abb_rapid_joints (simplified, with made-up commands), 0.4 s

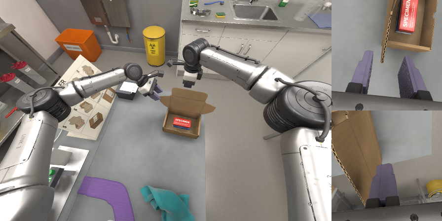R joints 98 8 -104 63 104 -83 -35, 629 -12 258, -1 0 -100, 100 -3 -1, 0. L joints 78 40 -85 86 112 -61 -55, 586 135 194, -2 -63 -78, -100 2 0, 40. Torso joints 411. Base. Camera 225 14 693, 48 10 -87, 21 -98 0
T_ROB_R: MoveAbsJ [98.3,7.6,-104.0,62.8,103.6,-82.8,-35.0], v10, fine, tool0;
T_ROB_R: g_MoveTo 0.0;
T_ROB_L: MoveAbsJ [77.6,40.4,-85.4,85.8,112.3,-60.6,-55.2], v10, fine, tool0;
T_ROB_L: g_MoveTo 39.6;
Set_torso [411.3];
Set_base [0.0,0.0,0.0];

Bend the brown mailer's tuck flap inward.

T_ROB_R: MoveAbsJ [98.1,6.9,-103.5,62.1,103.2,-83.0,-34.9], v20, fine, tool0;
T_ROB_L: MoveAbsJ [74.9,37.2,-85.8,83.7,110.8,-57.7,-55.6], v100, fine, tool0;
Set_base [0.0,0.2,0.0];
